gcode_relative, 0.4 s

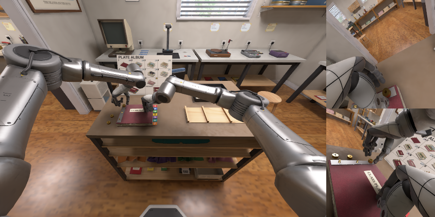R 635 108 44, 1 19 -98, 76 63 12, 0, tips 22 48 87, 18 58 136, 7 47 80, -11 44 72. L 686 261 67, 0 0 -100, 21 -98 0, 34, tips 15 -26 134, 26 -76 136, 7 -75 135, -11 -43 71. Base. Head 0 42. Camera 138 0 516, 74 0 -67, 0 -100 0

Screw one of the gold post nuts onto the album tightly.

T1 G91 G1 X-0.3 Y-0.5 Z0.3
T1 M100 (index) 1.0 -3.8 -1.9
T2 G91 G1 X0.7 Y0.0 Z-3.5 A0.0 B0.0 C0.0 S34.4
